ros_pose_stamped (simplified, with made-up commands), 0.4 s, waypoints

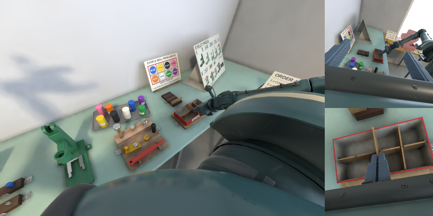R 344 -469 55, 63 1 -78, 1 -100 0, 2. L 499 151 480, -2 -100 -7, -100 2 7, 110. Base. Head -36 45. Camera 94 -47 518, 57 -42 -70, -59 -81 0
right_pose: {position: {x: 0.3438, y: -0.4685, z: 0.0552}, orientation: {x: -0.942, y: -0.004, z: -0.334, w: 0.002}}
right_gripper: {position: 0.0016}
left_pose: {position: {x: 0.4989, y: 0.1506, z: 0.4804}, orientation: {x: 0.528, y: -0.506, z: 0.460, w: 0.504}}
left_gripper: {position: 0.1100}
base: {forward: 0.0000, left: 0.0000, turn_left: 0.000}
head: {pan: -0.633, tilt: 0.781}

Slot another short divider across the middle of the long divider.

right_pose: {position: {x: 0.3440, y: -0.4684, z: 0.0367}, orientation: {x: -0.946, y: -0.003, z: -0.324, w: 0.003}}
right_gripper: {position: 0.0000}
left_pose: {position: {x: 0.5004, y: 0.1494, z: 0.4802}, orientation: {x: 0.528, y: -0.505, z: 0.460, w: 0.504}}
base: {forward: -0.0001, left: 0.0000, turn_left: 0.000}
